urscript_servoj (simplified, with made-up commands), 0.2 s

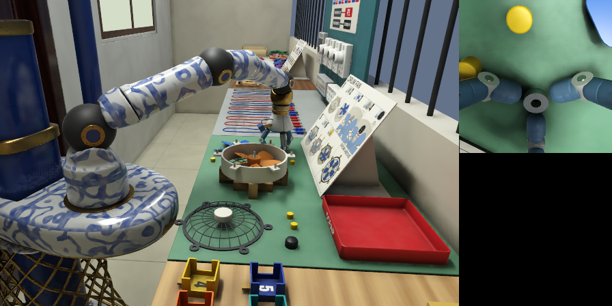R joints -49 65 29 51 -28 70 -48, 368 545 798, 0 0 -100, -51 86 0, 29, tips 0 -23 131, 20 11 131, -19 12 131. Torso joints 454. Base. Camera 612 -569 1256, -33 87 -38, 93 36 1
servoj([-0.8514, 1.1266, 0.5038, 0.8890, -0.4828, 1.2210, -0.8416])
rq_move(203)
set_thumb([0.000, -0.023, 0.131])
set_index([0.020, 0.011, 0.131])
set_middle([-0.019, 0.012, 0.131])
set_torso([0.454])
set_base([0.000, 0.000, 0.0000])

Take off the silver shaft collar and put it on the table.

servoj([-0.8515, 1.1198, 0.5053, 0.8859, -0.4808, 1.2304, -0.8430])
rq_move(198)
set_thumb([0.000, -0.024, 0.132])
set_index([0.020, 0.011, 0.132])
set_middle([-0.020, 0.013, 0.131])
